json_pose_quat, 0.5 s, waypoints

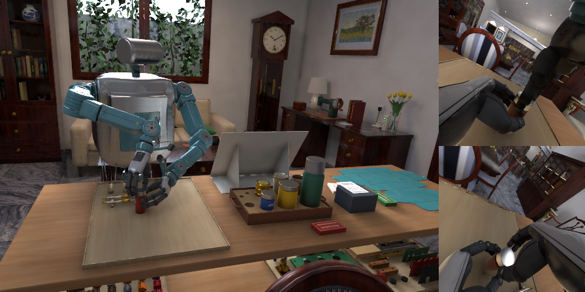R 587 -140 917, 0 0 -100, 64 -76 0, 45, tips 16 17 124, 24 77 125, 7 77 125. L 588 -130 879, 8 -95 -31, -100 -8 0, 31, tips 16 -24 124, 24 -69 125, 6 -69 126. Base. Camera 1592 -426 1391, -82 50 -28, 50 86 6
{"right": {"position": [0.587, -0.140, 0.917], "rotation": [0.000, 0.939, 0.343, 0.000], "gripper": 0.045, "thumb": [0.016, 0.017, 0.124], "index": [0.024, 0.077, 0.125], "middle": [0.007, 0.077, 0.125]}, "left": {"position": [0.588, -0.130, 0.879], "rotation": [0.398, 0.597, -0.547, 0.432], "gripper": 0.031, "thumb": [0.016, -0.024, 0.124], "index": [0.024, -0.069, 0.125], "middle": [0.006, -0.069, 0.126]}, "base": [0.000, 0.000, 0.000]}

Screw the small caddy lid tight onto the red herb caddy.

{"right": {"position": [0.588, -0.140, 0.917], "rotation": [0.002, 0.640, 0.769, -0.001], "thumb": [0.015, 0.017, 0.124], "index": [0.024, 0.076, 0.125]}, "left": {"gripper": 0.016, "thumb": [0.017, -0.044, 0.119], "index": [0.023, -0.059, 0.123], "middle": [0.006, -0.060, 0.123]}}
